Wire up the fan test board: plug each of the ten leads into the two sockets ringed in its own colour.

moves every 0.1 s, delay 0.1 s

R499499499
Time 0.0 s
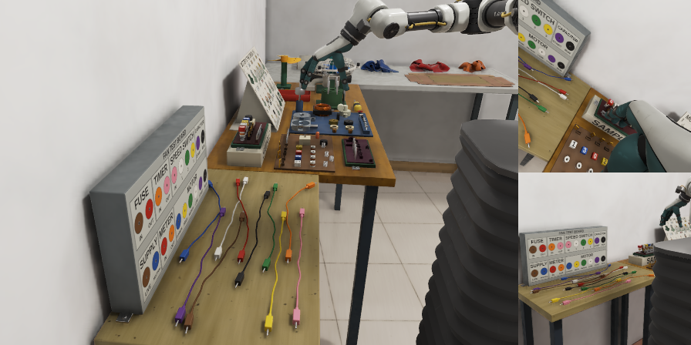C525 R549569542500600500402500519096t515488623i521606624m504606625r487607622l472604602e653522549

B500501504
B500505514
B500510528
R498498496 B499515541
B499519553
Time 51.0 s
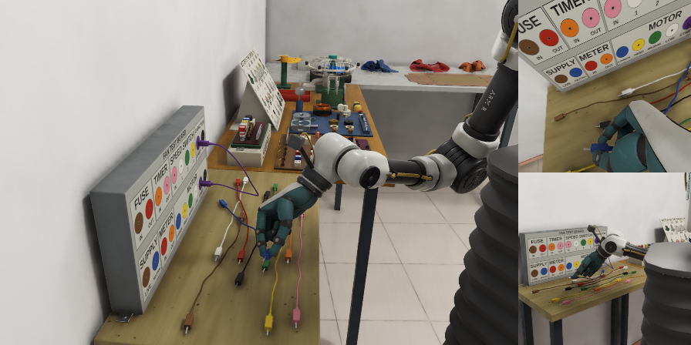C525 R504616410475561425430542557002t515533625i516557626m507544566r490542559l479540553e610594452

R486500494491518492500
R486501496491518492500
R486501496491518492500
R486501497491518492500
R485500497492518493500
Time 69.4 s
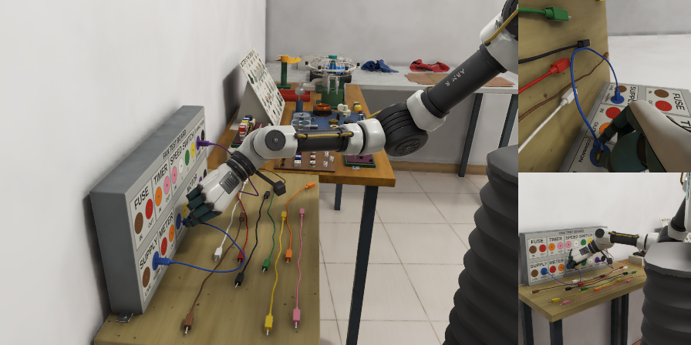C525 R465620444425565509487500401000t514535625i516555626m506545563r490542556l478542551e581577470

R492497503500493500500m500500499l500500499
R491497504500493500500
R490497504500494501500
R489498504501495501500
R488498504500495501500
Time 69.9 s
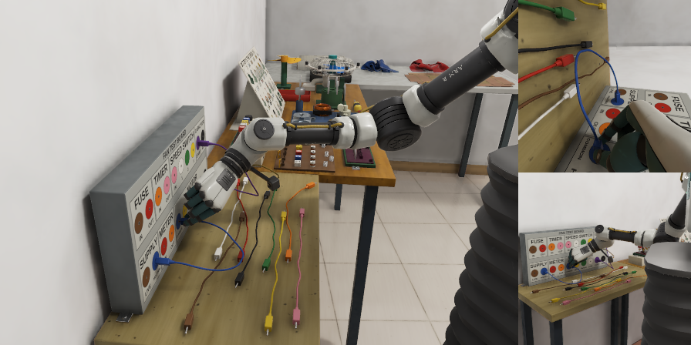C525 R463619445425566501498500400000t515535625i516556626m506545563r490543556l478541551e575573470

R487498505501496501500
R488498505501496501500
R489498505501497501500
R489498505
R489498504
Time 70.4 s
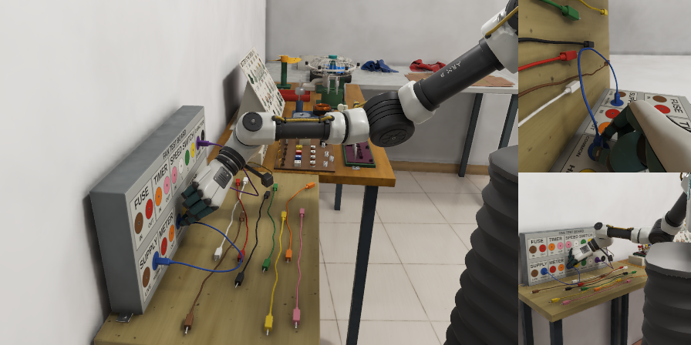C525 R462619445425566496505499400000t518539624i516559627m506545563r490543556l478541551e571570468

hold
hold
hold
R497498500
R504499497
R504499496
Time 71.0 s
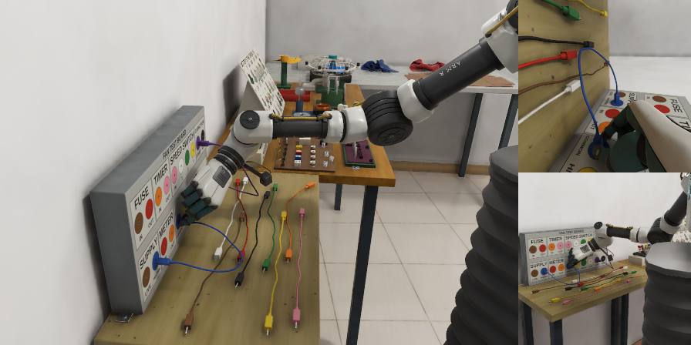C525 R462619445425566496505500400000t518539624i516559627m506545563r490543556l478541551e573571469

R503498497
Rt503529486
hold
hold
hold
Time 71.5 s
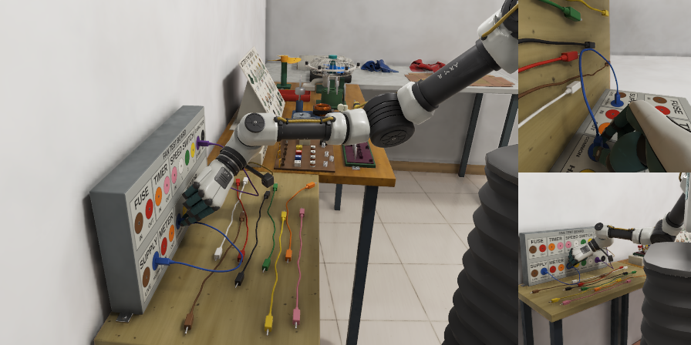C525 R462619445424565497504500400000t517538624i516558627m506545563r490543556l478541551e574572470

Rt502523491i505474489
R501498498t500508497i501491497
R502498498500499500500t500499500i500501500
R503497498t500497500i500503500
R507492499499501499500t500496500i499505500
R513486500498503498500t499491499i499510498m500499505r500498503l500500503
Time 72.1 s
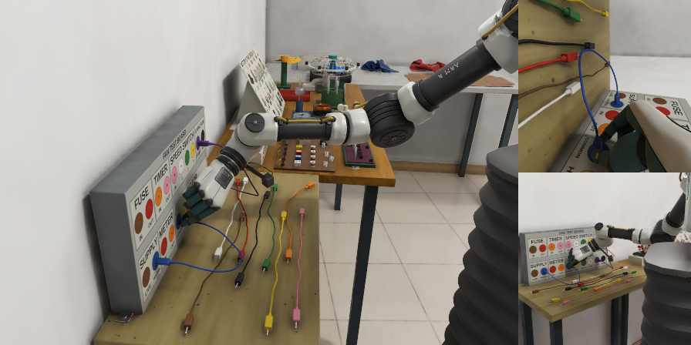C525 R462619445424565496505500400004t517534625i516560627m506545563r490543556l478541551e575572471

R519479497495507495500i499506499m500499504r500499503l500499503
R523475494492509491500t499496500i500503499m500499508r500498506l501498506
R521477488489512488500t499500500i500499500r500499503l501499503
R516481486488513488500m500501504r500500502l500500503
R511486483487513487500m500500502r500500502l500500502
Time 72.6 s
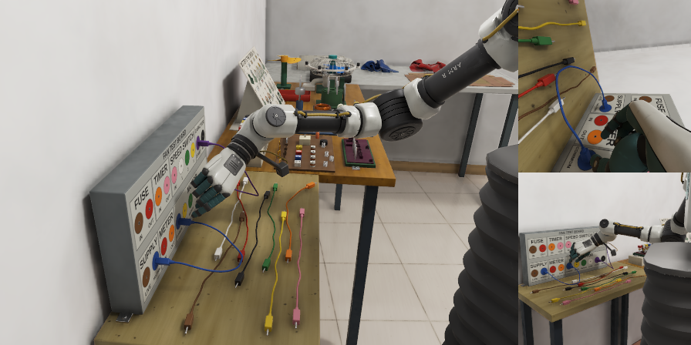C525 R471611442433574498491489401013t516527624i515567625m507543571r490541562l478540556e582571479

R508488482487513487500m500500502
R507491480487513487500m500500502r500500502
R506492479487513487500r500500502l501500501
R506493478487513487500
R505494478487513487500
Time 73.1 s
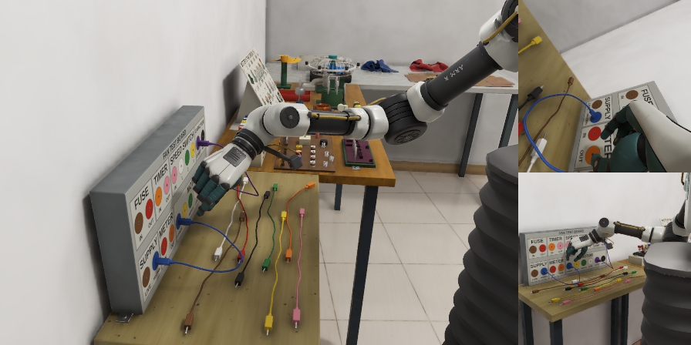C525 R475607433448585493467473410012t515527624i515566625m507543573r490541565l479539559e583574476

R504496477486513487500r500499501l500500501
R503497478486513487500
R503498478486513487500
R503499478487513487500
R502499478487513487500
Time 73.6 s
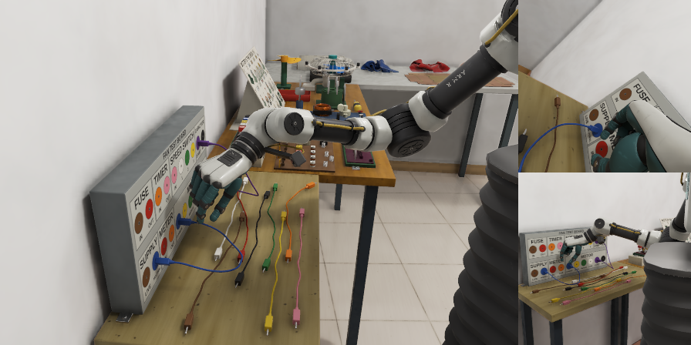C525 R477606423465592483443464426012t515527624i515566625m507543574r490540566l479539560e583579468

R502501478487513487500
R502503478487513487500
R502504478487513487500
R501503479487513488500
R501505479487513488500
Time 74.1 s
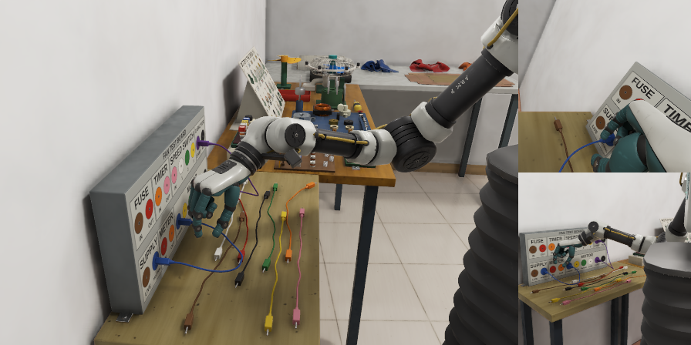C525 R477608412479593468422465449012t515527624i515566625m507543574r490540566l479539560e583583458

R500507480487513488500
R500508481487513487500
R499509483487513487500
R498510486487513487500
R496512489487513487500
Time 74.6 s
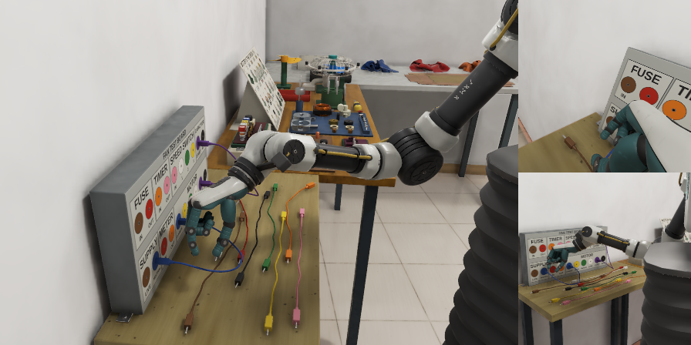C525 R477612403489587452407474474012t515527624i515566625m507543574r490540566l479539560e583586449

R495514491487513488500
R495516493487513488500
R495517494487513488500
R495518494487513487500
R496517492488512488500
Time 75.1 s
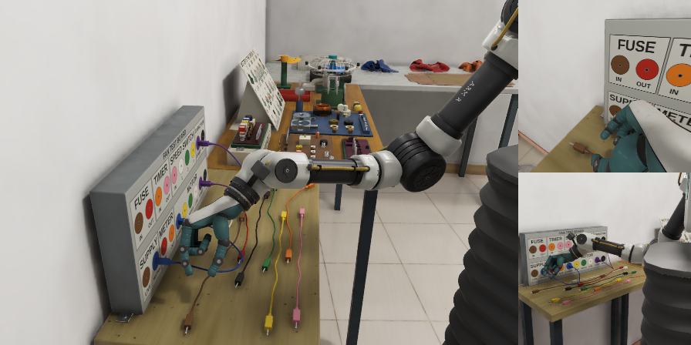C525 R474620399494576436400491498012t515527624i515566625m507543574r490540566l479539560e581586444

R498512494
R500504497497503497500
hold
hold
hold
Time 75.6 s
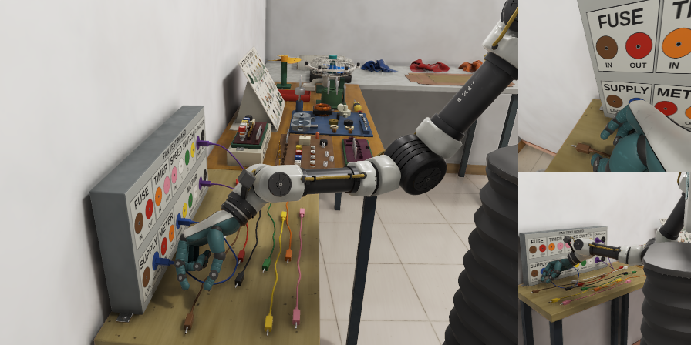C525 R473624397495571429400500507012t515527624i515566625m507543574r490540566l479539560e580586441

R497505482
R493512466
R493517464
R496516478
R499514492
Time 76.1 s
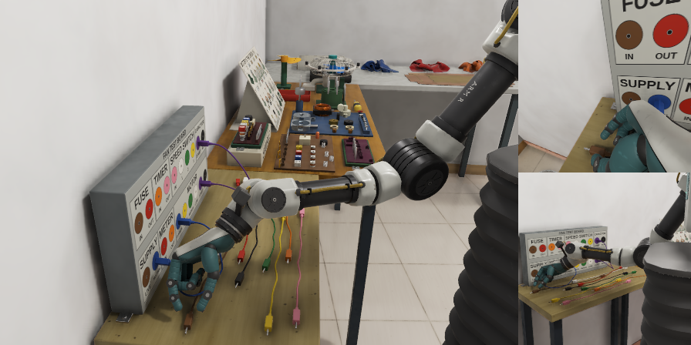C525 R471629387495571429400500507012t515527624i515566625m507543574r490540566l479539560e577584432

R501511499
R502507500
hold
Rl501499500
hold
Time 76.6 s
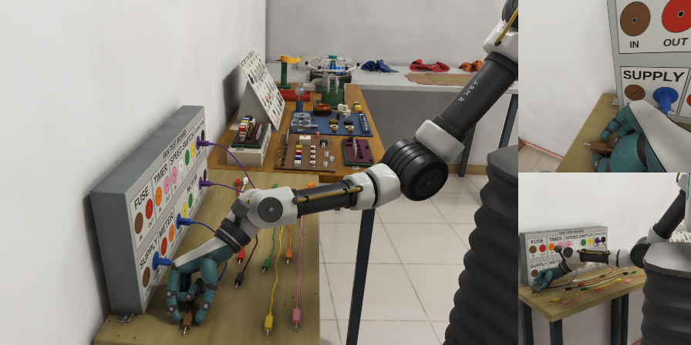C525 R470632387495571430400499507012t515527624i515566625m507543574r490540566l479539560e576584430

hold
R502501499t500504500i501495500
hold
R502501499t500504500i501494500
Rt499503500i500495500
Rt499503500i500495500
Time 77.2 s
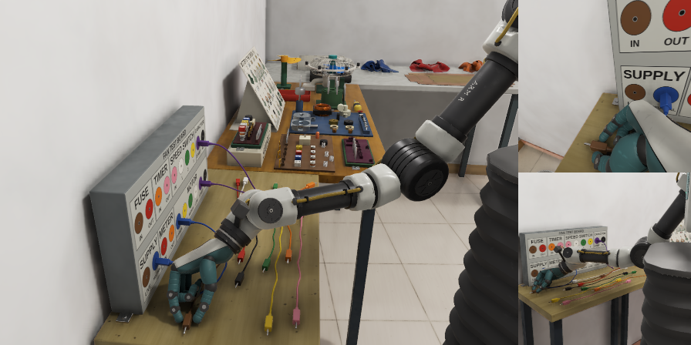C525 R470632387494571430400499507005t515532624i516561626m507543574r490540566l479539560e576584430

Rt500503500i501494500
Rt500504500i500497500
Ri500495498
Rt500509498i501490497m500500498r500500498l500501498
R502497499499501499500t501513496i503485495m500500497r500500497l500500497
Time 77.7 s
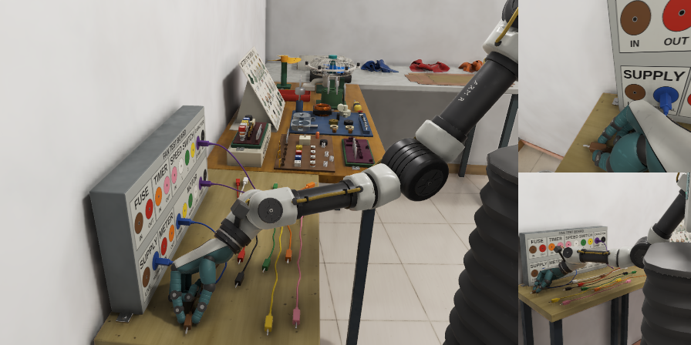C525 R470632387494571430400500507002t515533625i516557626m507543574r490540566l479539560e576584430

R502490499497505497500m500500497r500500497
R503484499495510495500t501513496m500500497r500500497l501500497
R503481499493515494500t501511497i501488496m500500497r500500497
R504483500492518494500t501508498i500492497m500500497r500500497l501501498
R503487499491519494500t500507498i500493498m500500497l500500498
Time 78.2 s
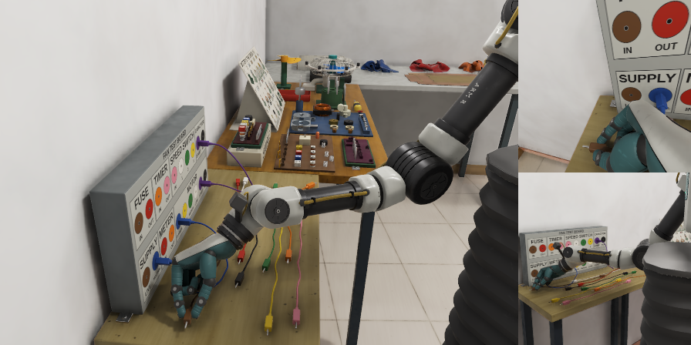C525 R471628386489567427402507521001t515534625i517556626m507544568r490540561l479539555e580586429

R503491499491519493500t501507498m500501498r500501498l500501499
R502492499491519492500i501492498
R503492499491519492500r499502500l500501500
R502491500491519492500
R503491501491518491500
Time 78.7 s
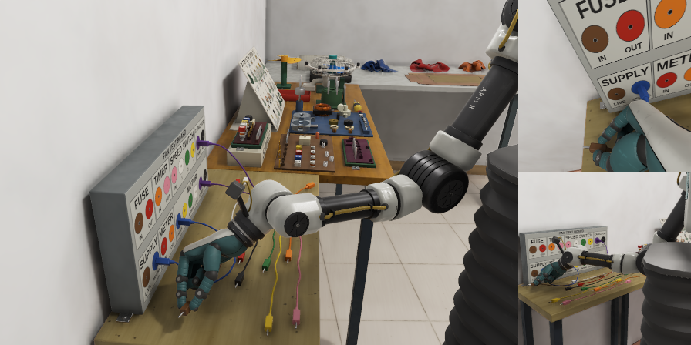C525 R471623386473559424415522547002t515533625i516556626m507544566r490541559l479541554e585589425

R503491502491518491500
R505492502491518491500
R506494502491519491500
R507495502491519491500
R507496503491519492500
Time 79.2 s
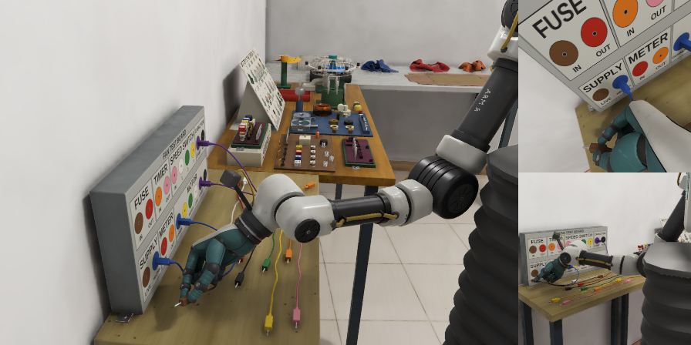C525 R472620387458552426437542565002t515533625i516556626m507544566r490542560l479541554e588589421

R506496503491518492500
R505496504491519492500
R504496505491519492500
R503497505491519493500
R501497506492519493500
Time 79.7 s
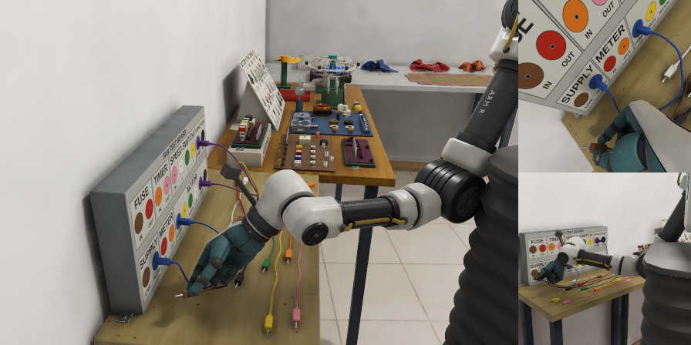C525 R473619390443548433465559573002t515533625i516556626m507544566r490542560l479541554e589589418

R500497507492519493500
R498498508492519493500
R495498510492519493500
R490499510492519493500
R483499510492518494500
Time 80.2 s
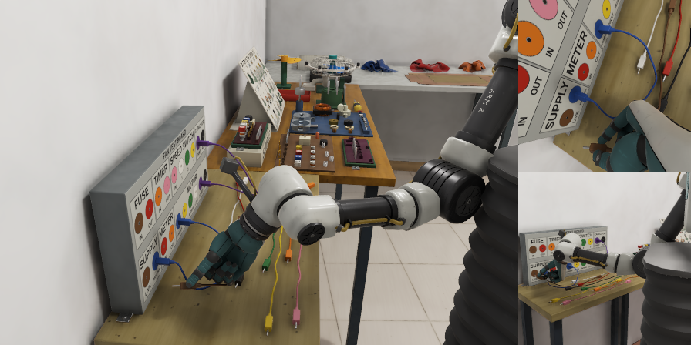C525 R471619394430547447494571570002t515533625i516556626m507544566r490542560l479541554e584586416

R479501508493516495500
R479500506495512496500
R485499503497507497500
R493498502
hold
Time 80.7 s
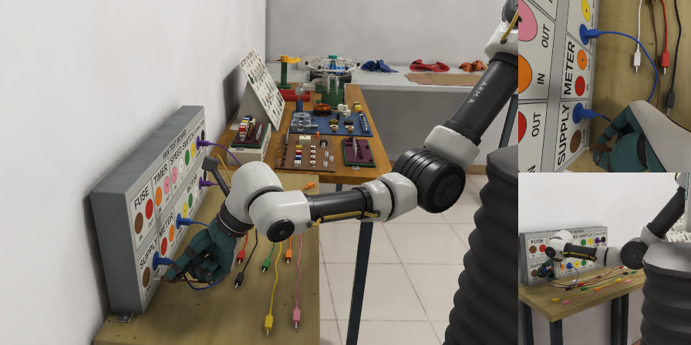C525 R462620398423548458513577563002t515533625i516556626m507544566r490542560l479541554e575581415

hold
R502498499
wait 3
R501498499
hold
hold
R498499500500502498500
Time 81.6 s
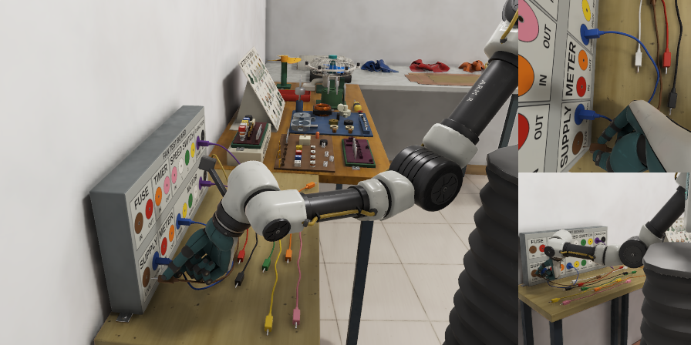C525 R462620398423548458513577563002t515533625i516556626m507544566r490542560l479541554e575580415

R496500501500505497500
R494499502500504497500
R495499501
R495498501
R495498500
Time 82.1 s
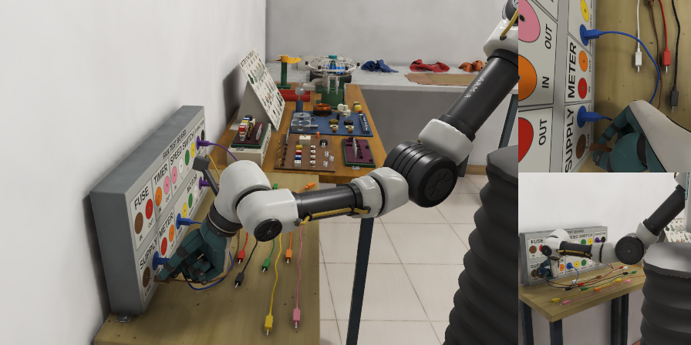C525 R460621399423551461518576562002t514533625i516556626m507544566r490542560l479541554e571577414

hold
hold
Rt502508498i502491497
Rt502509497i502490496r500500499l500500499
Rt502511497i502489496m500500499r500501498l500500498
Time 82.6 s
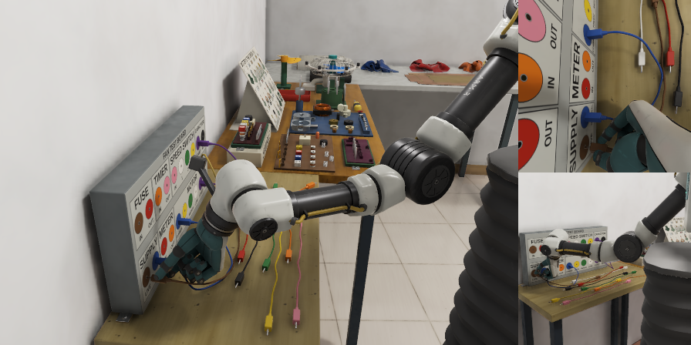C525 R459621399423551461518576562001t514534625i516556626m507545566r490542560l479541554e570577414

Rt503517495i503482493l500500499
R500497499t504526489i505473487
R498497499500502499500t505530487i506469484m500500499r500500499l500501499
R495496498500503497500m500500498
R493495498499505495500i506469484r500501498
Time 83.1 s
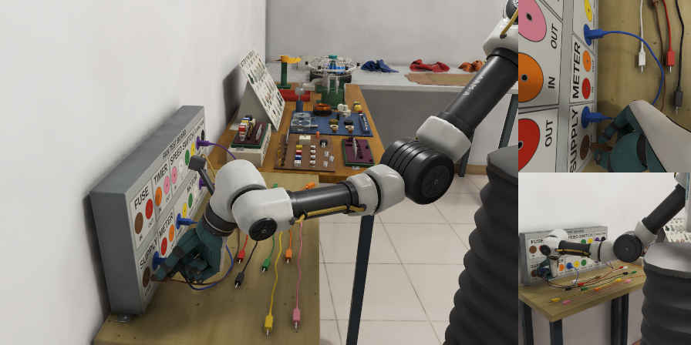C525 R458621399423552462520576562000t513536624i516556626m507545565r490542557l478541552e568575413

R491495498499505494500
R490495498499505494500
R489494498499505495500
R488494497499505496500t509528488l500500499
R486494497499504496500
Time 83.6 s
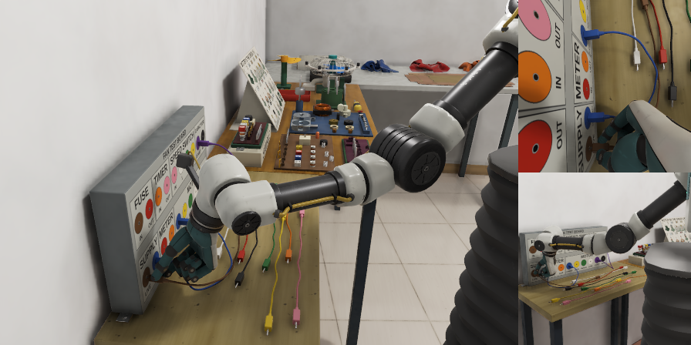C525 R457620399426559467532574559000t510537623i516556626m507545563r490543556l478542551e561567410

R485494497499504497500t508527488
R484495497499504497500
R487496497
R488496497500501500500
R490497497
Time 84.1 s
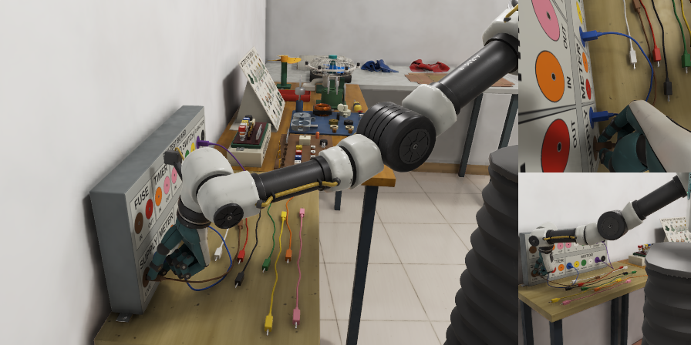C525 R454619399429563470541572556000t507540622i516558627m507545563r490543556l478542551e555557408

hold
hold
R499500498
R507501498
R507502498
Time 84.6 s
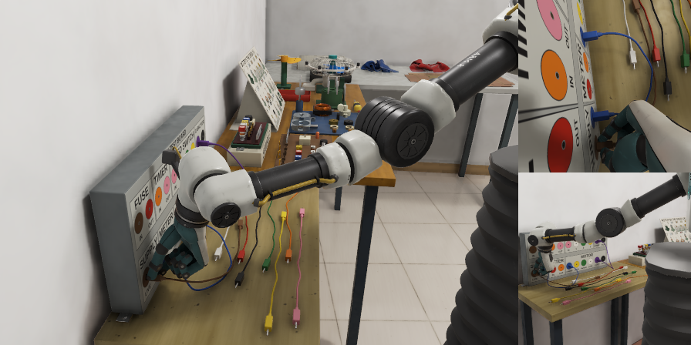C525 R454619399428563471541572556000t507540622i516558627m507545563r490543556l478542551e557561409

R505501498
hold
hold
hold
Rt504514496i502483494
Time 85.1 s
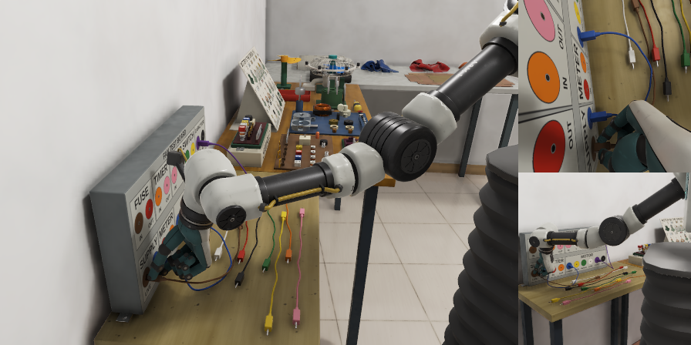C525 R455620399428562471540573556000t508538622i517557626m507544563r490543556l478542551e558563409

Rt499500500i499500500
Rt500498500i500502500
R505499498t501497500i500504500
R511497499501499499500t502491500i499511499m500500502r500499502l500499501
R518493500502497498500t505490501i499510498m500499505r500496504l501498505
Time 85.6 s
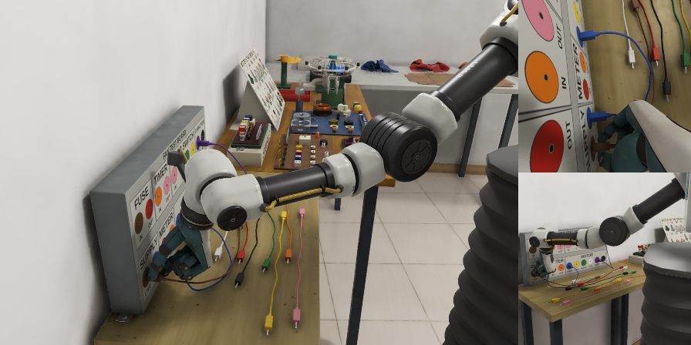C525 R456620398428563470540572556003t508535623i517561627m507544563r490543556l478542551e560565409

R527489499505493497500t505495501i499505499m500499504r500499505l501499504
R535489496508489496500t504499501i499499500m500499507r500499503l501498504
R537490493511486495500m499500506r500500502l501499504
R535491492512485494500m500500502r500500502l501500504
R528492494513484493500t501500500m500500502r500500502
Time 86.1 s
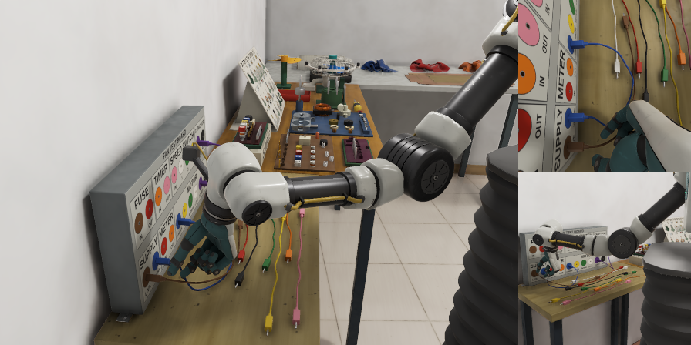C525 R470617397437570468535563569012t514528624i515567626m506543572r490541562l479539557e570575408

R523493497513483493500m500500502r500500502l500500502
R517492503513483493500r500500502
R514491508512483492500r500500502
R511489513512483492500r500500502
R509489516512483492500
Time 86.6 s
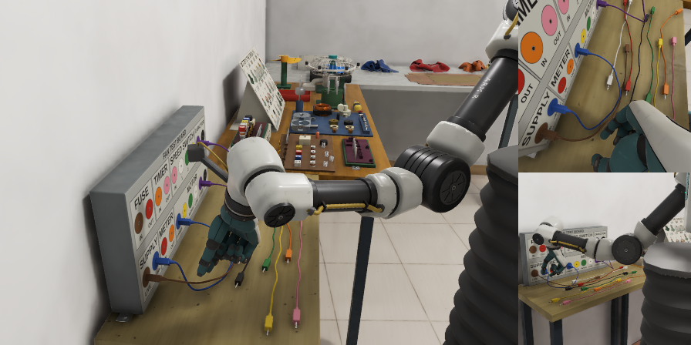C525 R479614398455584468520544588012t515528624i515566626m506543574r490541565l478539560e573577407

R507489519513483493500
R505490520512484492500
R504491523512484492500
R503491523512484492500
R503493524513483492500
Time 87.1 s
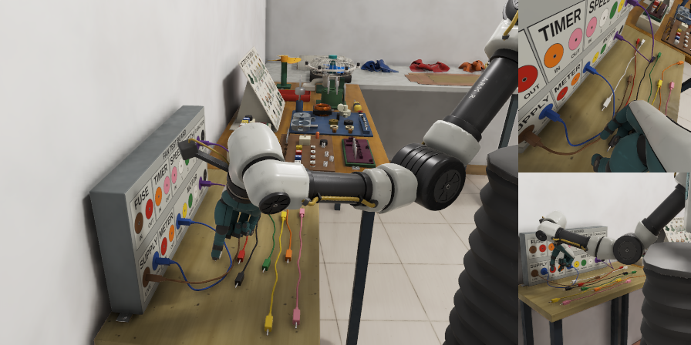C525 R483610407475594476499525597012t515528624i515566626m506543574r490541566l478539560e572577411

R503494523512483492500
R503495524512483491500
R503496523512484491500
R502497524513484491500
R503499523513484491500
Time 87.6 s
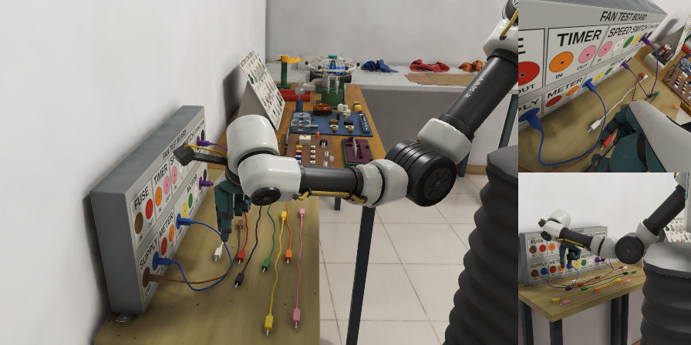C525 R484609419494599491474507596012t515528624i515566626m506543574r490541566l478539560e571578416

R503499523512484491500
R503500523512484491500
R503500523512484491500
R503501524513484491500
R503502523512484491500
